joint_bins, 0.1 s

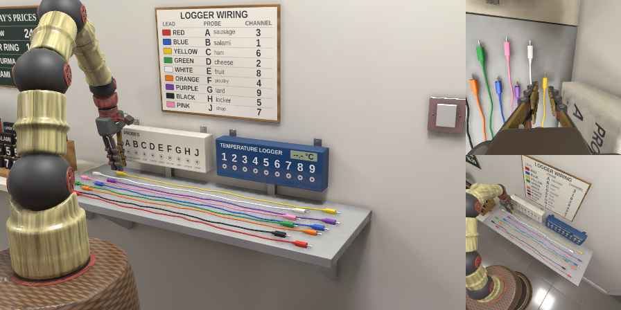R joints -31 22 25 81 -6 44 -58, 623 330 50, 17 1 -99, 98 6 17, 22. Torso joints 146. Base. Camera -637 -837 549, 83 48 -28, 49 -87 -3

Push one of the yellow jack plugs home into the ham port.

128 130 128 126 128 129 131 42 128 128 128 128
